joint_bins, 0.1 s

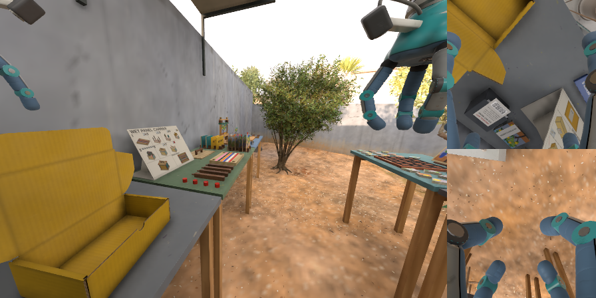R joints 79 69 -49 121 106 -104 109, 367 -250 322, 1 1 -100, 79 -61 0, 50, tips 0 -32 123, 31 0 123, 0 32 123, -32 0 123. L joints 89 87 -60 127 -65 98 -41, 332 309 347, 1 0 -100, -22 -98 -1, 126, tips 0 73 123, 73 0 123, 0 -73 123, -73 0 123. Torso joints 479. Base. Head 0 12. Camera 168 1 327, 98 0 -21, 0 -100 0

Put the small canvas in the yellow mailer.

129 128 128 129 128 128 130 101 128 128 128 128 128 128 128 128 128 128 128 128 128 130 128 129 128 128 127 255 128 128 128 128 128 128 128 128 128 128 128 128 128 127 126 141 128 128
